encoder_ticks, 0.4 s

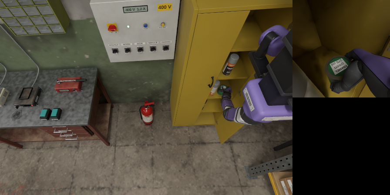R joints 18 19 43 9 -10 60, 576 -206 779, 61 22 -76, 34 -94 0, 74, tips 17 4 123, 21 95 121, 4 90 124, -12 89 119, -28 90 104. Torso joints 409. Base. Camera -348 486 2236, 51 5 -86, -2 -100 -6
2258,2267,2533,2150,1935,2732,74,17,4,123,21,95,121,4,90,124,-12,89,119,-28,90,104,409,0,0,2048

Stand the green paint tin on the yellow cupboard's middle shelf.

2255,2263,2542,2155,1930,2731,59,15,31,119,21,88,122,4,78,123,-12,89,119,-28,90,104,409,0,0,2048
